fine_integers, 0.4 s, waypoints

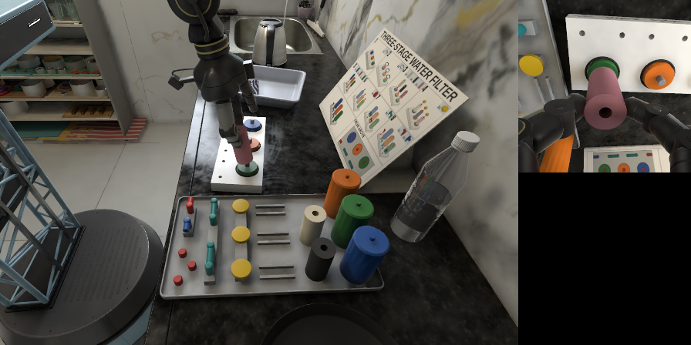R 633 -94 145, 21 0 -98, 14 99 3, 35, tips 0 -30 175, 30 94 176, 0 29 177, -30 99 175. Base. Camera 618 -618 516, 9 72 -69, 99 -10 3
63347,-9356,14482,2119,29191,209,3488,0,-2966,17526,3034,9426,17625,0,2852,17738,-3034,9888,17516,0,0,0

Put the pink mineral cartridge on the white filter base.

63772,-9456,13589,2127,29015,395,1996,0,-1660,17179,3034,9410,17630,0,763,17076,-3034,9875,17525,1,0,-1
